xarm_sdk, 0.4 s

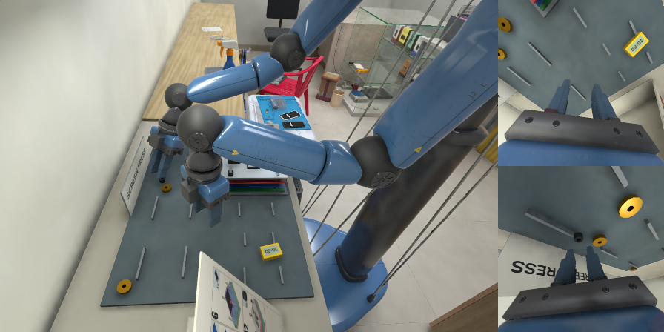R 670 -4 55, 32 38 -87, -77 64 0, 23. L 512 203 128, 0 0 -100, -64 77 0, 42. Base. Camera 470 555 593, -9 -73 -68, -100 6 6
right.set_servo_cartesian([670.2, -3.6, 54.5, 179.9, 29.9, -129.8])
right.set_gripper_position(210)
left.set_servo_cartesian([511.9, 203.3, 127.7, 179.9, -0.1, -140.2])
left.set_gripper_position(377)
base.move(0.0, 0.0, 0.0)

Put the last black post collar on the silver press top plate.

right.set_servo_cartesian([669.5, -3.2, 32.0, 179.9, 29.9, -129.8])
left.set_servo_cartesian([511.5, 203.4, 127.9, 179.9, -0.1, -140.2])
base.move(0.1, -0.2, 0.0)
